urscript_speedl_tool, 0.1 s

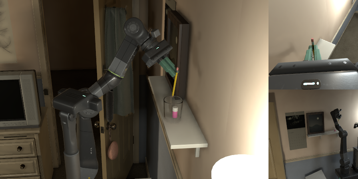R 146 462 1169, 64 64 -41, -70 29 -65, 6. Camera 2156, 0 41 91, 100 0 0

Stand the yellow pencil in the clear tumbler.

speedl(in_tool([-0.023, 0.000, 0.018, 0.00, 0.00, 0.00]), a=5)
rq_move(255)
